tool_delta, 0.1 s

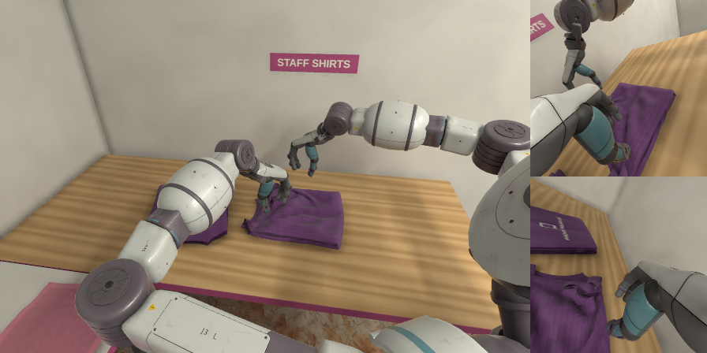R 131 634 1045, 0 100 -1, -70 1 71, 50, tips 22 23 153, 29 93 155, 6 93 155. L 19 634 839, 4 100 3, -72 5 -70, 50, tips 22 -23 153, 30 -93 154, 6 -93 154. Base. Camera 1573, -1 54 84, 100 2 0

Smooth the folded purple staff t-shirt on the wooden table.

R500500500500500500499t500501500i500499500m500500500 L500499500500500500501t500501500i500499500m500500500 B500500500
